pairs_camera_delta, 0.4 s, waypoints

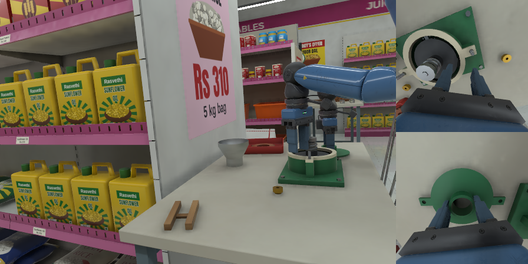R 529 62 1123, 9 99 14, -28 17 -95, 55. L 314 47 868, 9 99 14, -81 15 -56, 44. Base. Camera 1140, -9 -99 -14

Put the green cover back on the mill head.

R: position x=-29 y=-60 z=-39 rotation rx=+0.1 ry=+0.0 rz=+0.1 grip=-11 | L: position x=-14 y=-36 z=-18 | base forward=-1 left=+0 turn_left=+0.0
